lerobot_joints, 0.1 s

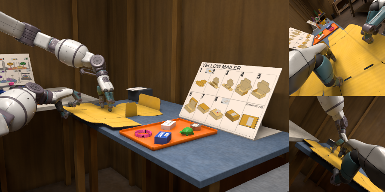R joints 13 22 -49 118 -46 -49 62, 520 52 31, 58 12 -81, 79 17 59, 30, tips 24 23 134, 25 93 135, 8 54 93. L joints 84 35 -95 80 109 -45 -61, 692 58 23, 1 -1 -100, 0 100 -1, 45, tips 19 -13 152, 21 -103 153, 9 -54 93. Torso joints 530. Base. Camera 25 -1269 362, 56 81 -19, 82 -57 0
{"right_j1.pos": 13.0, "right_j2.pos": 22.2, "right_j3.pos": -49.5, "right_j4.pos": 117.8, "right_j5.pos": -45.9, "right_j6.pos": -48.9, "right_j7.pos": 61.5, "right_grip.pos": 25, "right_thumb_x.pos": 24.3, "right_thumb_y.pos": 22.8, "right_thumb_z.pos": 133.5, "right_index_x.pos": 24.6, "right_index_y.pos": 92.6, "right_index_z.pos": 135.3, "right_middle_x.pos": 8.4, "right_middle_y.pos": 54.4, "right_middle_z.pos": 93.3, "left_j1.pos": 83.6, "left_j2.pos": 35.2, "left_j3.pos": -95.4, "left_j4.pos": 80.0, "left_j5.pos": 109.0, "left_j6.pos": -45.2, "left_j7.pos": -60.8, "left_grip.pos": 38, "left_thumb_x.pos": 19.0, "left_thumb_y.pos": -13.4, "left_thumb_z.pos": 151.9, "left_index_x.pos": 21.0, "left_index_y.pos": -103.5, "left_index_z.pos": 153.4, "left_middle_x.pos": 8.6, "left_middle_y.pos": -54.5, "left_middle_z.pos": 93.1, "t1.pos": 529.6, "forward.pos": 0.0, "left.pos": 0.0, "turn_left.pos": 0.0}

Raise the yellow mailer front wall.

{"right_j1.pos": 14.9, "right_j2.pos": 22.2, "right_j3.pos": -48.8, "right_j4.pos": 119.0, "right_j5.pos": -43.9, "right_j6.pos": -49.4, "right_j7.pos": 59.7, "right_grip.pos": 25, "right_thumb_x.pos": 24.0, "right_thumb_y.pos": 23.4, "right_thumb_z.pos": 133.0, "right_index_x.pos": 24.7, "right_index_y.pos": 92.3, "right_index_z.pos": 135.2, "right_middle_x.pos": 8.4, "right_middle_y.pos": 53.6, "right_middle_z.pos": 92.8, "left_j1.pos": 82.9, "left_j2.pos": 34.7, "left_j3.pos": -95.6, "left_j4.pos": 78.9, "left_j5.pos": 108.9, "left_j6.pos": -45.0, "left_j7.pos": -61.6, "left_grip.pos": 25, "left_thumb_x.pos": 18.1, "left_thumb_y.pos": -20.8, "left_thumb_z.pos": 151.9, "left_index_x.pos": 21.0, "left_index_y.pos": -100.8, "left_index_z.pos": 153.7, "left_middle_x.pos": 8.6, "left_middle_y.pos": -54.2, "left_middle_z.pos": 93.2, "t1.pos": 528.9, "forward.pos": 0.1, "left.pos": 0.0, "turn_left.pos": 0.0}
